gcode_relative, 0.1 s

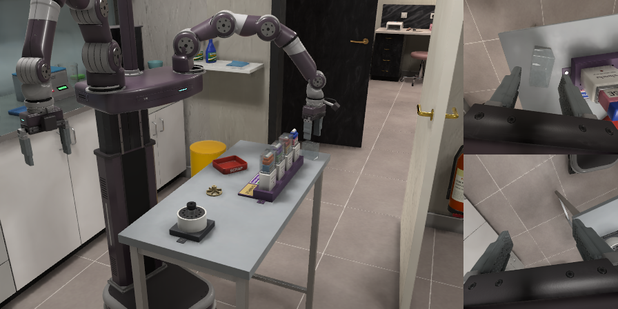R 246 -495 260, 0 0 -100, 0 100 0, 94. L 451 490 103, -1 -1 -100, -3 -100 1, 59. Base. Camera 1335 -962 696, -62 68 -38, 74 67 -1

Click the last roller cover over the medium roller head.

T2 G91 G1 X0.3 Y-0.4 Z-1.3
